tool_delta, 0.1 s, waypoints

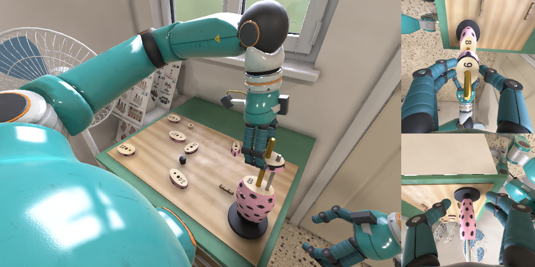R 262 442 176, -46 83 31, -56 0 -83, 64, tips 0 -41 145, 12 40 147, -12 40 147. L 133 276 274, 18 98 -12, 59 -1 81, 39, tips 0 28 146, 12 -27 146, -12 -29 147. Base. Camera 564, -1 63 78, 100 1 0

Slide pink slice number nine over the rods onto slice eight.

R500500501500500500499m500500500 L514500554500485500485t500490497i500506499m500509498 B500500500
